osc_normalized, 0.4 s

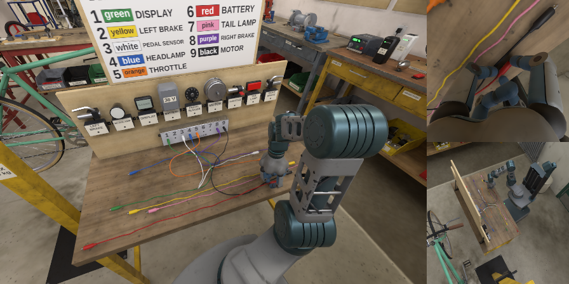R 290 -290 21, -12 1 -99, -98 12 12, 11, tips 0 -14 157, 46 0 157, 0 16 156, 23 0 98. Base. Head -27 43. Camera 13 125 671, 64 -34 -69, -46 -89 0

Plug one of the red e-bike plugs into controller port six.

[0.000, 0.000, 0.000, 0.000, 0.000, 0.000, 0.96, 0.000, 0.020, -0.001, 0.000, 0.000, 0.000, 0.000, -0.019, 0.000, 0.000, 0.000, 0.000, 0.000, 0.000, 0.000, 0.000, 0.000]
